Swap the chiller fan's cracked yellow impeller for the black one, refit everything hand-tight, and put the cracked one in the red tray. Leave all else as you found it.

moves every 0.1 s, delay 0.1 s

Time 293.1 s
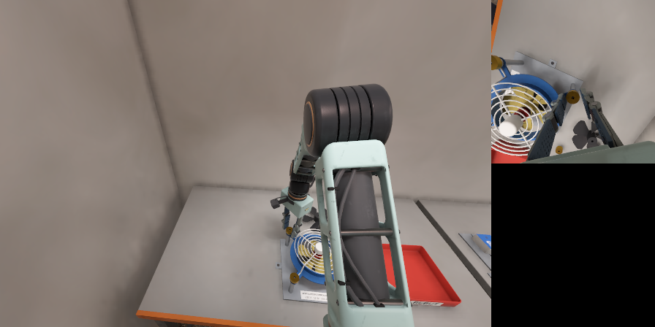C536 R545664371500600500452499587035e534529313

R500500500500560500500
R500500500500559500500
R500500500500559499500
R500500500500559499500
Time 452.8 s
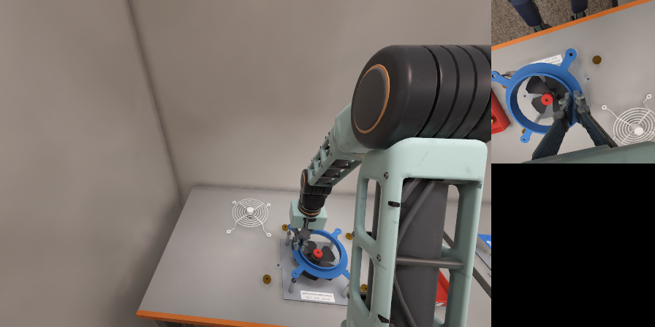C536 R548656349500600500400500508004e544516296

R500508500
R500516500
R501516500
R500509500
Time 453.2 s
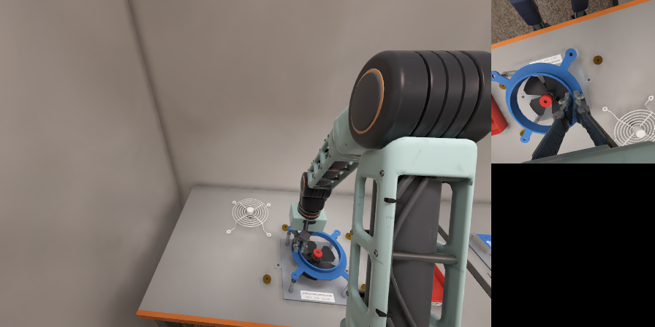C536 R548660349500600500400500507004e544518299

R500503500
R500501500
hold
hold
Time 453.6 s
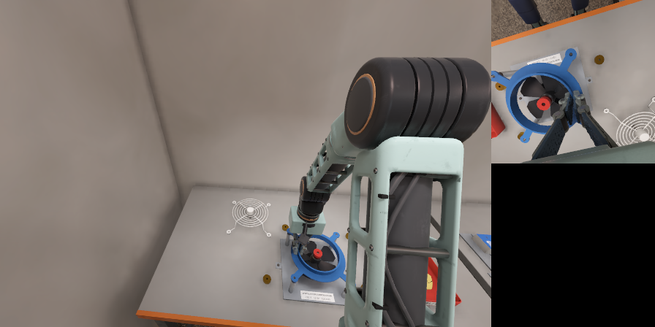C536 R548662349500600500400500507004e544519301

R500504500
R500508500
R500508500
R500505500
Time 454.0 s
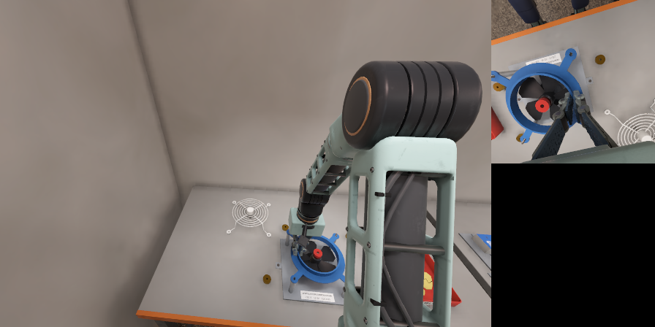C536 R548665349500600500400500507004e544520302

R500503500
hold
hold
R500500500500500500520
hold
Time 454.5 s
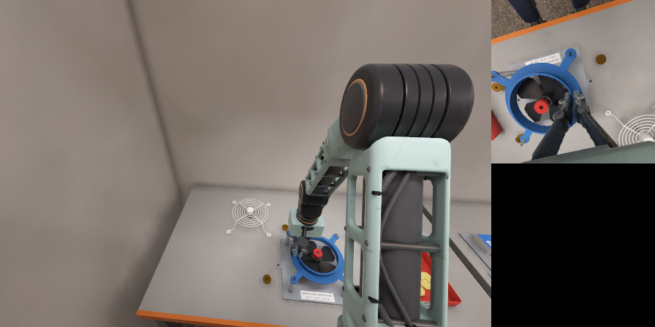C536 R548666349500600500400500507004e544521303

hold
hold
hold
hold
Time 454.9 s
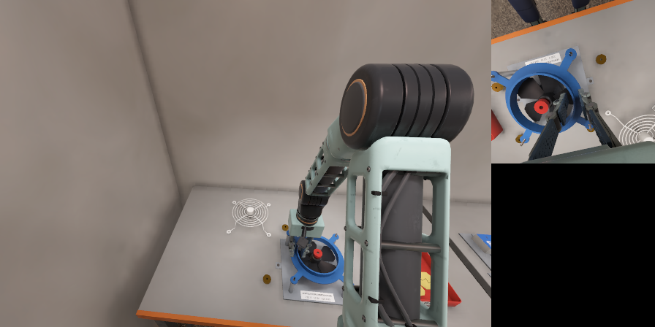C536 R548666349500600500400500507026e544521303

R500498500
R500485500500499500500
R498471502500498500524
R490464513500496500500
R481468527500494500500
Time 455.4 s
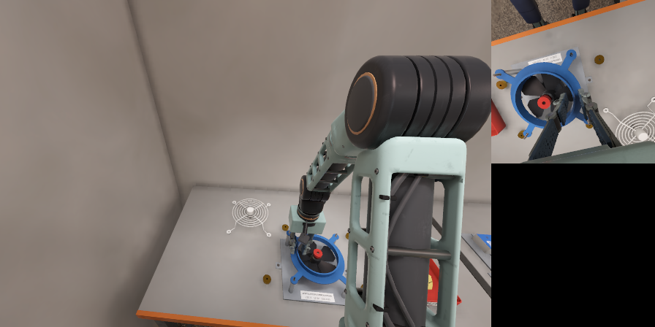C536 R548659349500600500400500506026e544517299

R474486540499493500500
R469504547499492500500
R466513550500492500500
R465513549501493500500
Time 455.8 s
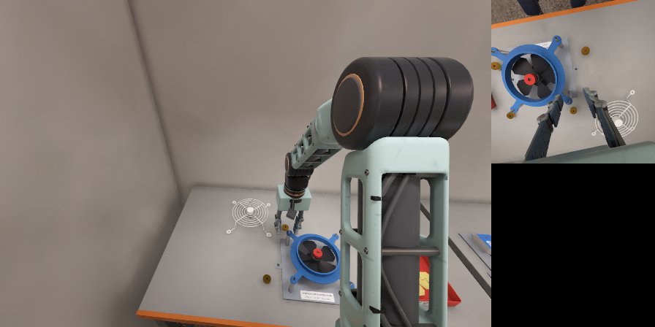C536 R537652365500600499400500496050e540520303

R465513549501493500500
R466514549501493500500
R466514550501492500500
R467513548501492500500
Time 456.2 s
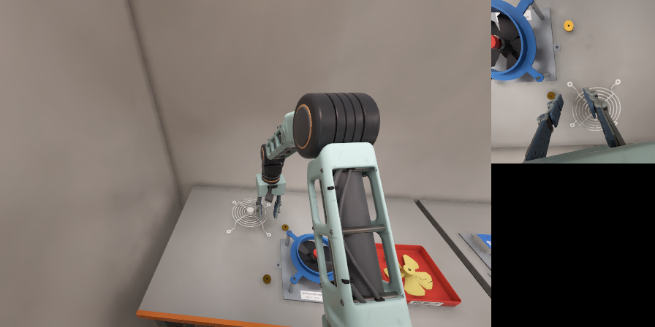C536 R522658386500600499401500485050e533534318

R471514543501493501500
R477516535501493501500
R485518523501494500500
R491518512501495500500
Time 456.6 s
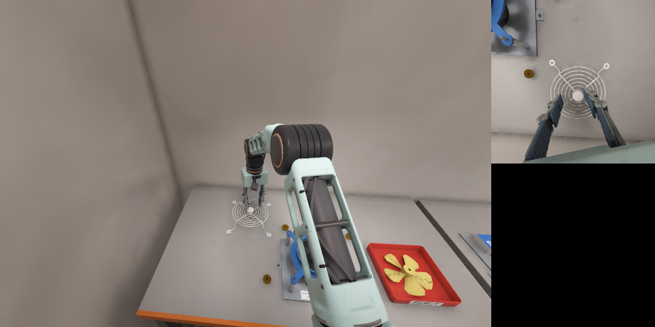C536 R509664404500600499403500474050e527551329

R497511504
R500503501501499501500
hold
hold
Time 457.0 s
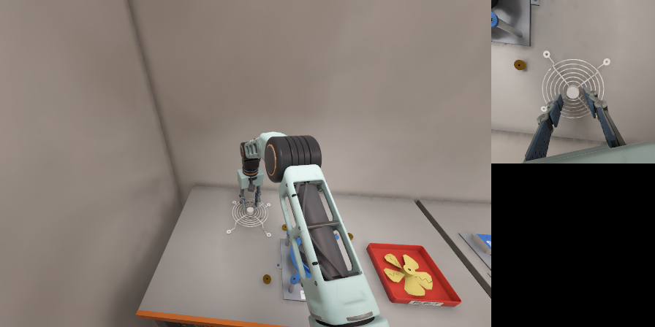C536 R506669407500600499405500469050e526557332

R500510500
R500519500
R500519500
R500512500501500500474
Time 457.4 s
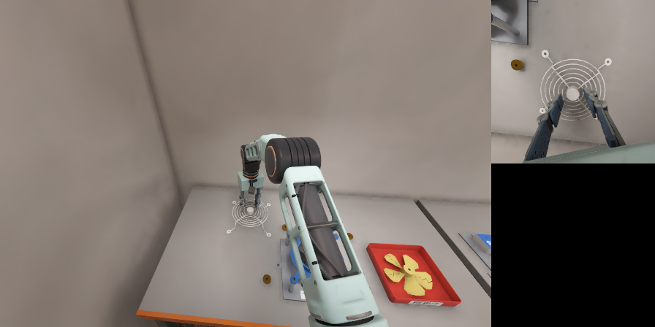C536 R507673407500600499405500469050e526559333

hold
hold
hold
hold
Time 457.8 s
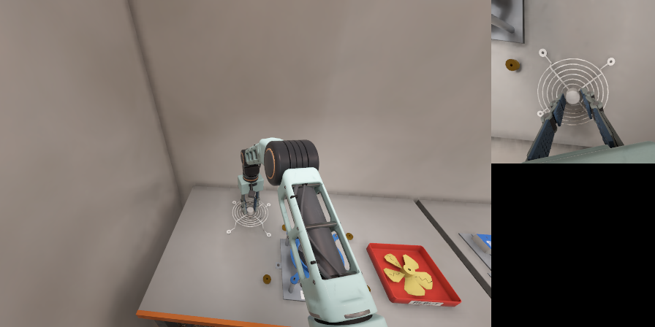C536 R507676407500600500405500469033e525560334

hold
R500498500
R500485500500500500493
R500469500
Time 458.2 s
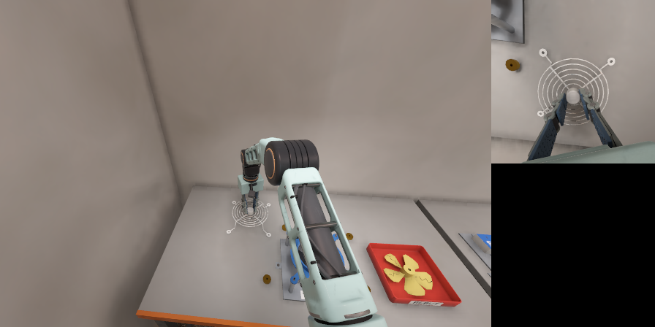C536 R507676406500600500405500469031e526560333

R501454500
R503447498
R511448489
R521455478
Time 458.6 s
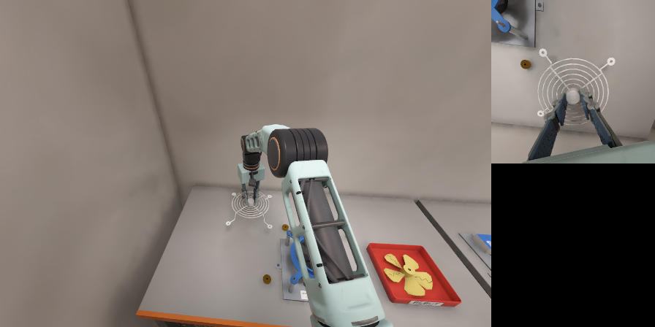C536 R507658406500600501405500469030e527550329

R532470467
R539485460
R542495457
R541497456
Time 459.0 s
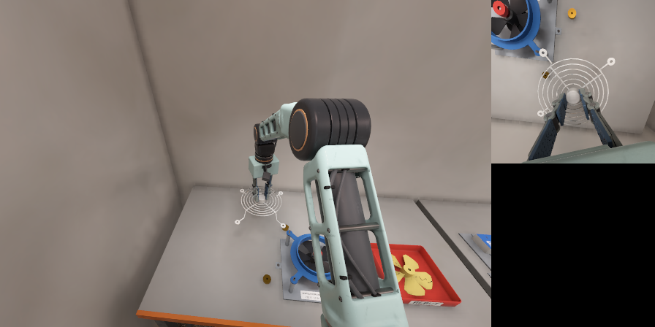C536 R520645393500600501405500469030e534532317

R541498456
R541497457
R542497457
R541497457
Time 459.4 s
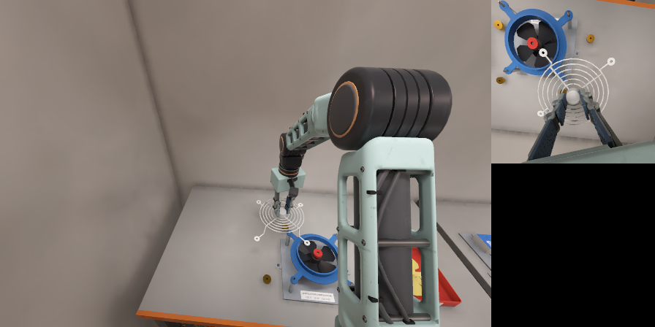C536 R538644375500600501405500469030e543521304

R541498457
R540498458
R535500463
R528504470
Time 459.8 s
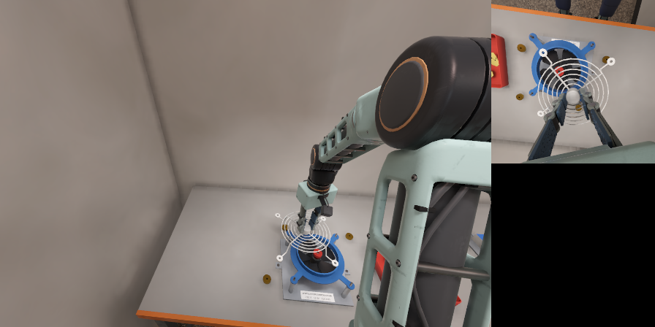C536 R556643357500600501405500469030e549514291

R518510481
R509513491
R503510497499500500500
hold
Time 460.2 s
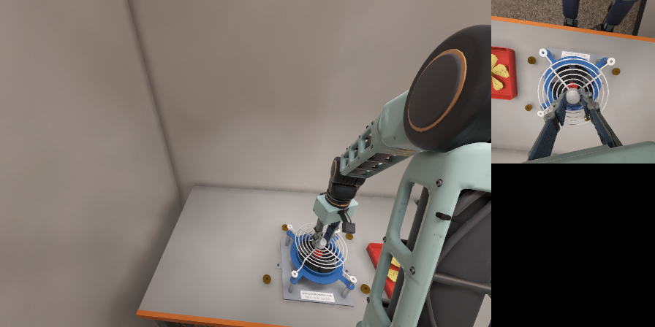C536 R565647348500600501405500469030e552513288

hold
hold
R500506500
R501512501
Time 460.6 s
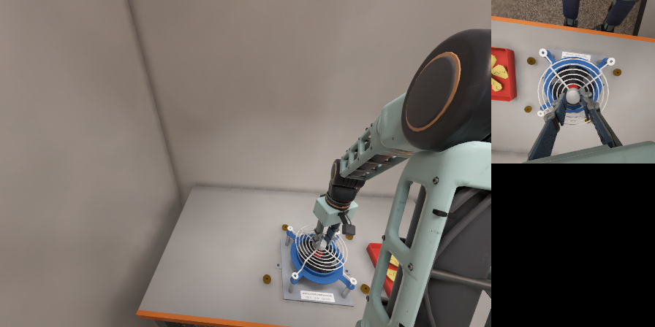C536 R565648347500600500405500469030e552513289

R501511501
R501506500
R500503499
hold
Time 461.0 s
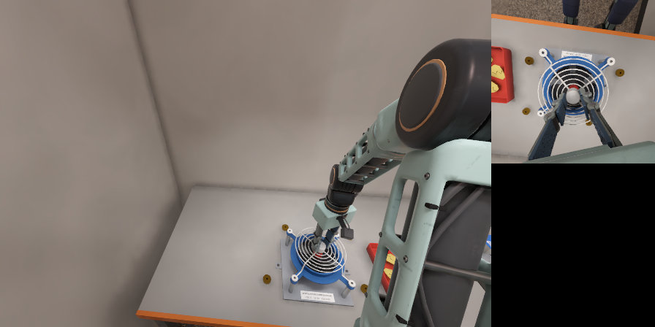C536 R566652348500600500405500469030e553515292

hold
hold
R500503500
R500507500
hold
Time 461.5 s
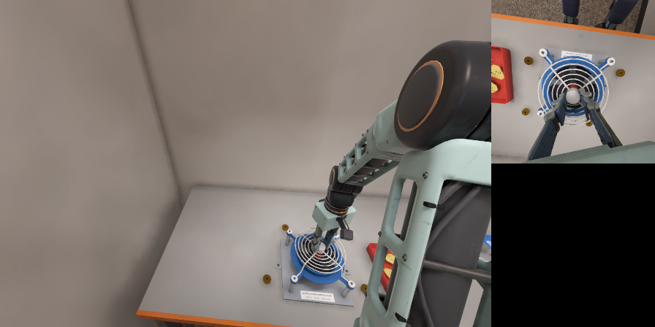C536 R566653348500600500405500469030e553515293

R500501500
hold
hold
R500501500500500500517
hold
